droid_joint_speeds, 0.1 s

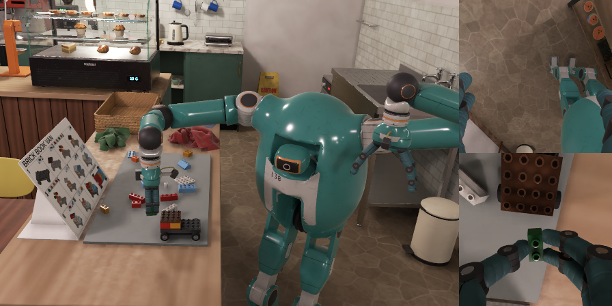R joints 65 66 -46 97 83 -97 -5, 479 -306 112, 1 0 -100, 68 73 1, 10, tips 0 -14 145, 12 14 146, -12 13 146. L joints 105 101 -59 124 -54 107 -36, 286 319 340, 0 0 -100, 0 -100 0, 126, tips 0 75 145, 12 -74 147, -12 -74 147. Torso joints 482. Base. Camera 1338 515 807, -78 -49 -39, -55 83 5

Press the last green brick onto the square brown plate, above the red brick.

[0.01, -0.12, -0.01, 0.29, -0.01, -0.06, 0.74, 1.00, 0.000, 0.000, 0.000, 0.000, 0.000, 0.000, 0.000, 0.000, 0.000, 0.00, 0.00, 0.00, 0.00, 0.00, 0.00, 0.00, 0.00, 0.000, 0.000, 0.000, 0.000, 0.000, 0.000, 0.000, 0.000, 0.000, 0.000, 0.000, 0.000, 0.00]
